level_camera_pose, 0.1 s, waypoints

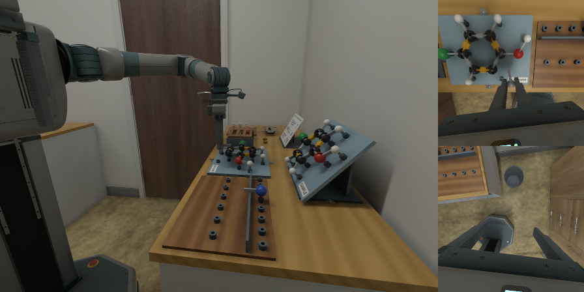R -300 49 261, 0 100 0, -42 0 -91, 128. L 1 244 810, 0 100 0, -2 0 -100, 20. Base. Camera 337, -1 29 96, 100 2 0
R425512315500600500458500409128 L500561452500600500498500400020 B500500500

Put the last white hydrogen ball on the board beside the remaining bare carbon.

L498566461501600501527501404017
